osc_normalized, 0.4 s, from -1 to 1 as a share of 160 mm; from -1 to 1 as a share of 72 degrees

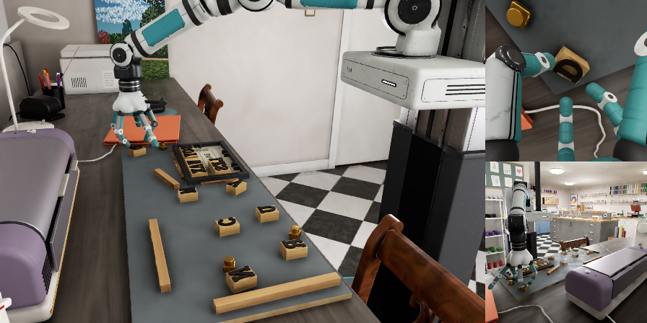R 723 -293 59, 0 1 -100, 97 26 0, 51, tips 0 -34 147, 111 -36 131, 20 27 147, -19 27 147, -112 -36 129. Base. Camera 622 858 436, -18 -91 -37, -98 19 1

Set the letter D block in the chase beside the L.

[0.000, -0.003, -0.005, 0.000, 0.000, 0.000, 0.36, 0.000, 0.000, 0.000, 0.000, 0.000, 0.000, 0.000, 0.000, 0.000, 0.000, 0.000, 0.000, 0.000, 0.000, 0.000, 0.000, 0.000, 0.000]
